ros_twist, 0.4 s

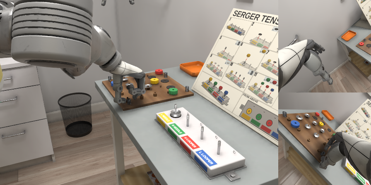R 523 -131 845, 0 0 -100, 92 39 0, 14, tips 16 30 122, 18 73 123, 7 47 80, -11 43 71. L 584 339 1087, 0 0 -100, -100 0 0, 104, tips 9 10 133, 25 -112 135, 6 -113 135, -11 -113 131. Base. Camera 381 -900 1222, 20 89 -41, 97 -24 -4

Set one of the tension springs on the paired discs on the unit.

right_twist: {linear: {x: -0.001, y: 0.002, z: -0.011}, angular: {x: 0.00, y: 0.00, z: 0.00}}
right_gripper: {position: 0.012}
right_thumb: {thumb_x: 0.002, thumb_y: 0.007, thumb_z: 0.001}
right_index: {index_x: 0.001, index_y: -0.010, index_z: 0.000}
right_middle: {middle_x: -0.002, middle_y: 0.002, middle_z: 0.002}
right_ring: {ring_x: 0.000, ring_y: -0.001, ring_z: 0.003}
left_twist: {linear: {x: 0.000, y: 0.000, z: 0.000}, angular: {x: 0.00, y: 0.00, z: 0.00}}
left_gripper: {position: 0.104}
left_thumb: {thumb_x: 0.000, thumb_y: 0.000, thumb_z: 0.000}
left_index: {index_x: 0.000, index_y: 0.000, index_z: 0.000}
left_middle: {middle_x: 0.000, middle_y: 0.000, middle_z: 0.000}
left_ring: {ring_x: 0.000, ring_y: 0.000, ring_z: 0.000}
cmd_vel: {linear: {x: 0.000, y: 0.000}, angular: {z: 0.000}}
